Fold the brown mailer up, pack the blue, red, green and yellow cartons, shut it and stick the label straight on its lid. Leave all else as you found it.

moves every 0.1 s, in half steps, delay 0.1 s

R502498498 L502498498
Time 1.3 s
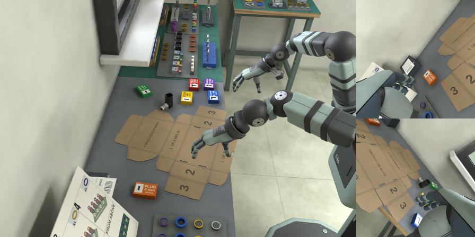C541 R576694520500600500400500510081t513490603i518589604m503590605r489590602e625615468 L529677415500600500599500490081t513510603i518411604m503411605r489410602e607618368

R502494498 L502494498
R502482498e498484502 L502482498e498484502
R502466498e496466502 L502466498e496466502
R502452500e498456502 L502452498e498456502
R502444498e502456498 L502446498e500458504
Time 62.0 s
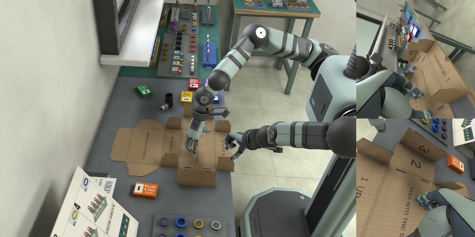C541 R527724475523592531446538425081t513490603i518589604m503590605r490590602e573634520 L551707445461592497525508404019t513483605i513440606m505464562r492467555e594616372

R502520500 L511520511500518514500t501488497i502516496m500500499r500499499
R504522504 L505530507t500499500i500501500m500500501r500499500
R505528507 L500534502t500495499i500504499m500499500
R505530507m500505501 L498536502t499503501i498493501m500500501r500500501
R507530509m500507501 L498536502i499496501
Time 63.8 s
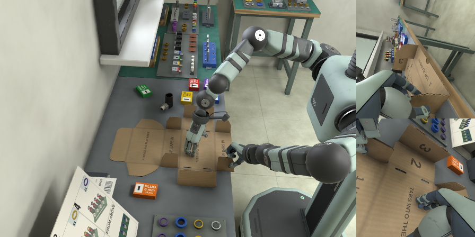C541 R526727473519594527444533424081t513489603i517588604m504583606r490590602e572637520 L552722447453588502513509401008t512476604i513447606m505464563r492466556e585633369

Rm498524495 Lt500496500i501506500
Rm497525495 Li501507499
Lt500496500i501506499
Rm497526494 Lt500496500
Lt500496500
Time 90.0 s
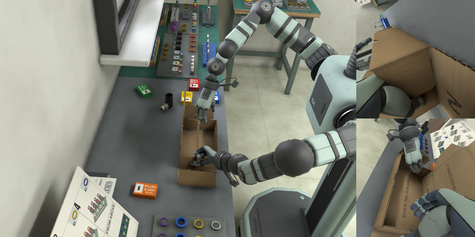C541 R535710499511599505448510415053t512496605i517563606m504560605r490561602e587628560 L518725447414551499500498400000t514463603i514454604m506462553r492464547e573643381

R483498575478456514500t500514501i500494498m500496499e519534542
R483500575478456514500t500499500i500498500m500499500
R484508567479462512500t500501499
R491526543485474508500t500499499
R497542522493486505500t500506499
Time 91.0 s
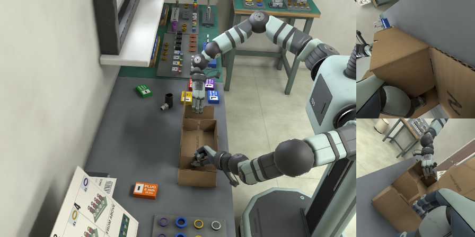C541 R529722521499598483491483402037t513509605i517559606m504558605r490559602e589644570 L518725447414551499499498400000t514463603i514454604m506462553r492464547e573643381

Rt501518496i500490497m500495498
Rt500502500i501500500m500501500
Rt500502500i500501500m500501500
Ri500505501
hold
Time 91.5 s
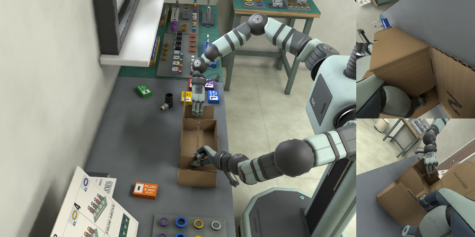C541 R529725521499598483491483402024t513520604i518556605m503558605r490559602e588645570 L518725447414551499499498400000t514463603i514454604m506462553r492464547e573643381

R500498498
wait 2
Rt500502500i500499500r500499500
Rt500506500i500496500m500496500r500496500
Rr500495500 L506516497
Rt500506500i500495500m500496500r500495500
Rt500505500i500495500m500496500r500495500
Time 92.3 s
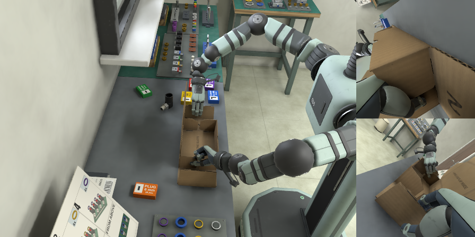C541 R529725521499599483491483402018t513524605i517555605m504555605r490555602e588645570 L518725447414551499499498400000t514463603i514454604m506462553r492464547e573643381

Rt500505500i500495500m500496500r500495500
Rt500505500i500495500m500496500r500495500
Rt500505500i500495500m500495500r500495500 Lt506469480i508532476
Rt500505500i500495500m500496500r500495500
Rt500505500i500495500m500495500r500495500
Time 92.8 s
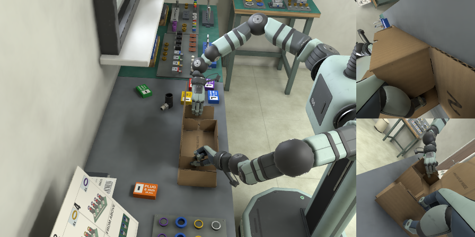C541 R529725521499599483491483402005t513531605i517548605m504549605r490548602e588645570 L518725447414551499499498400000t514463603i514454604m506462553r492464547e573643381

Rt500501500i500495500m500495500r500495500
Rm500495500r500500499
Rt500507498i500497499m500499500r500498499
Rt502524490i499489495m500497497r500497499
Rt505537480i498482490m500493495r500496498
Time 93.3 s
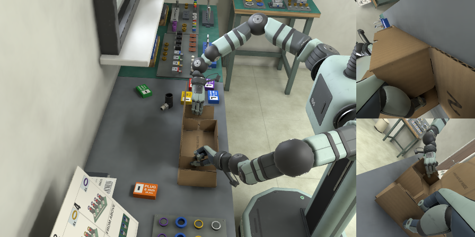C541 R529725521499599483491483402000t513531605i518543606m503545605r490545602e588645570 L518725447414551499499498400000t514463603i514454604m506462553r492464547e573643381

Rt506541474i498478487m501490494r501494497
Rt506538476r501493497
R500490496506500499500t505531483i498482491m501492496r501494498
R499480494516500498500t503526487i499486493m499494497r501495498
R500472484524500499500t502522490i499488495m498495498
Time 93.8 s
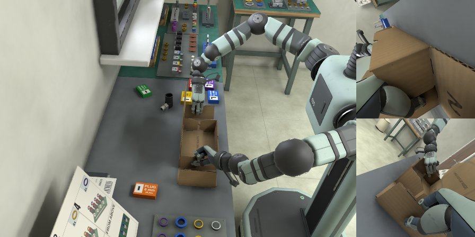C541 R529724521499599486491486401000t513534605i518544605m505545604r489545602e588644569 L518725447414551499499498400000t514463603i514454604m506462553r492464547e573643381

R499468476528500499500t502519492i500489495m499496498
R500468468530500497500t503517493i501490496m500497498r500496498
R498470462533500496500t502516493i499491496
R499474460533500496500t502516494i498492497m500497499
R499478456532500498500t502516494i499493497m500498499
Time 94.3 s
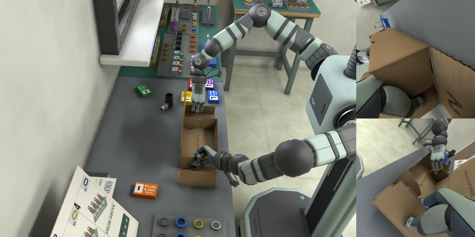C541 R529716515502599513491513401000t512533605i518543605m503545604r489545602e584631558 L518725447414551499499498400000t514463603i514454604m506462553r492464547e573644381

R499482454530500497500t502516494
R499486454529500497500
R501490460524500499500t502515495
R500496464520500498500i499494498
R501500476512500499500m500499500e488504464
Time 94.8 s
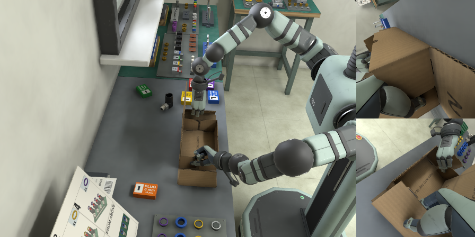C541 R528712506504592539491539408000t512532605i518543605m503545605r489545602e580623539 L518725447414551499500498400000t514463603i514454604m506462553r492464547e573644381

R502502486r501497499
Ri500495498
hold
hold
R501502510488498501500t503515495
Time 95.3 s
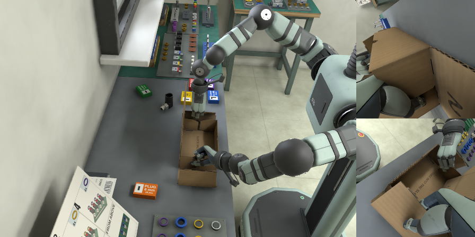C541 R528711505504590543491543410000t512531605i518543605m503545605r489545602e579622535 L518725447414551499500498400000t514463603i514454604m506462553r492464547e573644381

R497500524478498501500t501507498i500498499r500499499
R499500528474500501500t500499500i499500500m500501500r500501500
R499502524476500501500i499500500
R500500518476500501500t500498500i500501500m500501500
R502498518475500503500m500501500r500501500
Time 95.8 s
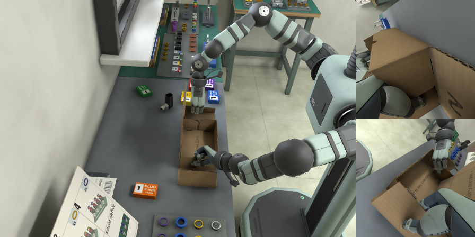C541 R528712510503597526492526404003t512530606i517544606m503545605r489546603e581625546 L518725447414551499500498400000t514463603i514454604m506462553r492464547e573643381

R502498518475500503500t499498500i500502500m500502500r500502500
R502500518476500501500t500495499i500506500m500506500r500506500
R502504516476500501500t500494499i500509500m500509500r500508500
R502508514478500501500t500492499i500512500m500511500r500508499
R503510510478500501500t500491499i500512500m500512500r500509500
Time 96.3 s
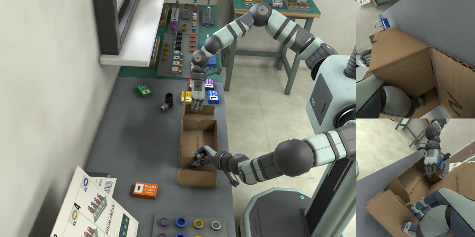C541 R528713514500600504491504400014t512525605i517551605m503552605r489552602e585630559 L518725447414551499500498400000t514463603i514454604m506462553r492464547e573643381

R501508510475500503500t500490500i500512500m500512500r500510500
R501508512475500503500t501489500i500512500m500512500r500512500
R501508512478500501500t501489500i500512500m500512500r500512500
R501506512478500501500t500488500i500512500m500512500r500513500
R503506510478500501500t500488500i500512500m500512500r500513500
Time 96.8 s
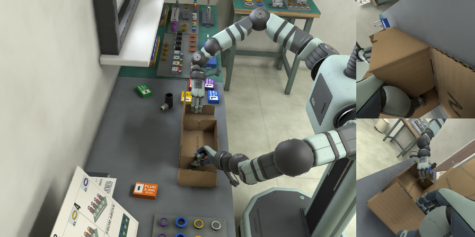C541 R528715516499599485491484402044t513512605i517567605m503569605r489566602e588639568 L519725447414551499500498400000t514463603i514454604m506462553r492464547e573643381

R503510506478500501500t500488500i500512500m500511500r500513500 Li508533475
R502512504478500501500t500488500i500511500m500511500r500512500 Lt505470481
R502512504480500502500t500489499i500510499m500510500r500509500
R500510502480500502500t500492499i500507499r500507500
R502512502480502502500r500505500
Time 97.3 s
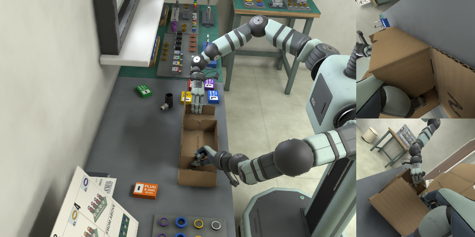C541 R528718518497593463492463407081t512492604i518587605m503587605r489586603e590649573 L519725447414551499500498400000t513463603i514454604m506462553r492464547e573644381

R502512502482502502500
R502510504480500502500
R500510502480500502500
R500510498484500502500
R501508492490500503500
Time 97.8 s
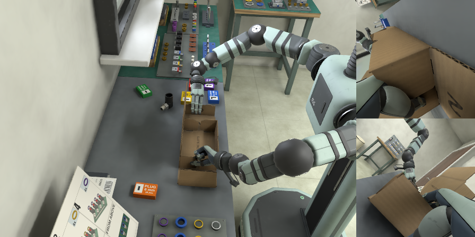C541 R528720518496585447492447416081t513489603i517588605m503589605r489590602e592660575 L519725447414551499500498400000t513463603i514454604m506462553r492464547e573644381

R501506488492500501500
R501508488490500501500
R499508488490500501500
R500506486492500501500
R499496470
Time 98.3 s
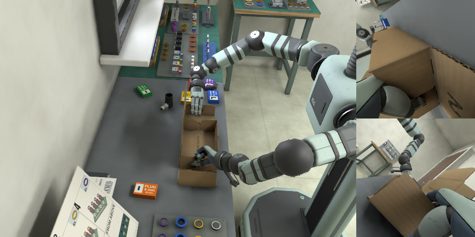C541 R528723516495580440493440421081t513489603i517588605m503589605r489590602e592666575 L519725447414551499500498400000t513463603i514454604m506462553r492464547e573644381

R499486458498500500500
R500478464
R500474480
R500474484498500502500
R500474482494500501500
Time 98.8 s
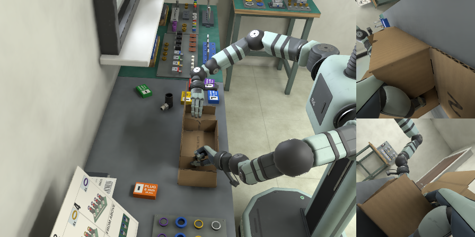C541 R527718508495579439493438422081t513488603i517588605m503589605r489590603e591665574 L519725447414551499500498400000t513463603i514454604m506462553r492464547e573643381

R500474480492500501500t500502501
R501478478492500499500
R501482474492500501500
R500486468492500501500t501503501
R499486470488500501500t501504501
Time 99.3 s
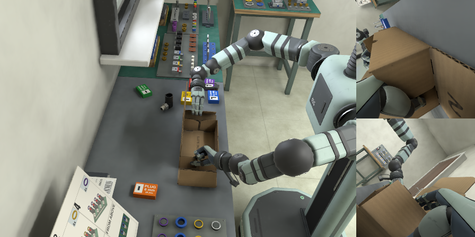C541 R527712503494574433494433426081t512488603i517588605m503589605r489590603e591665574 L519725447414551499500498400000t513463603i514454604m506462553r492464547e573644381

R501486474484500502500
R500490480484500502500
R500494482486500500500t500504502
R502496486490500501500
R501498490t500505502
